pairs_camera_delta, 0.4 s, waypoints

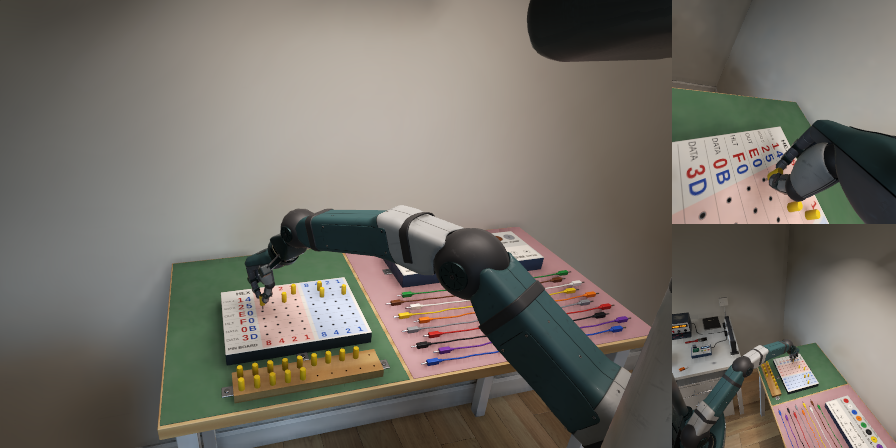R -164 160 1041, -3 89 45, -72 -33 61, 0, tips 15 37 124, 16 59 125, 7 45 63. Camera 692, 3 -89 -45

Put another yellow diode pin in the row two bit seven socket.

position x=-1 y=+4 z=+3 rotation rx=+0.0 ry=-0.1 rz=+0.1 thumb thumb_x=+2 thumb_y=+12 thumb_z=-4 index index_x=+2 index_y=-11 index_z=-4 middle middle_x=+0 middle_y=+0 middle_z=+0
